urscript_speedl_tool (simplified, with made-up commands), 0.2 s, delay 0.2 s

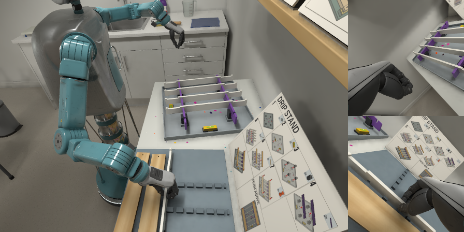R -79 632 357, 0 100 0, 100 0 -8, 3, tips 15 37 125, 21 55 124, 4 56 126. L -16 463 1165, 0 100 0, -99 0 14, 0, tips 14 -42 123, 21 -50 125, 4 -49 124. Base. Camera 675, -5 65 76, 100 8 0

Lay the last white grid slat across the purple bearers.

right: speedl(in_tool([0.001, 0.002, -0.047, 0.00, 0.00, 0.00]), a=5)
right: rq_move(255)
right: set_thumb([0.000, 0.000, 0.000])
right: set_index([0.000, 0.000, 0.000])
right: set_middle([0.000, 0.000, 0.000])
left: speedl(in_tool([0.000, 0.000, 0.000, 0.00, 0.00, 0.00]), a=5)
left: rq_move(255)
left: set_thumb([0.000, 0.000, 0.000])
left: set_index([0.000, 0.000, 0.000])
left: set_middle([0.000, 0.000, 0.000])
set_base([0.000, 0.000, 0.00])
